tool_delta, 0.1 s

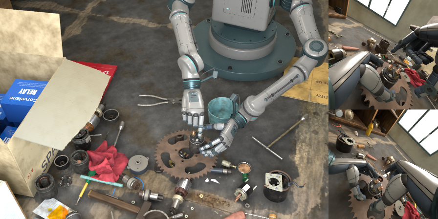R 92 986 915, 2 99 -11, 4 -11 -99, 65, tips 15 -10 122, 16 104 118, 6 36 87, -9 32 78, -19 32 70. L 110 1046 899, -92 39 5, 6 0 100, 86, tips 15 3 122, 21 -97 121, 5 -98 123, -13 -99 119, -28 -97 101. Camera 1154, -2 70 71, 100 3 0

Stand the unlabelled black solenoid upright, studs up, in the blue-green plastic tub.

R500504496499498506501t500500500i500500500m500500500r500500499l501500500 L501501462500498501499t500499500i500500500m500499500r500500500l500500500
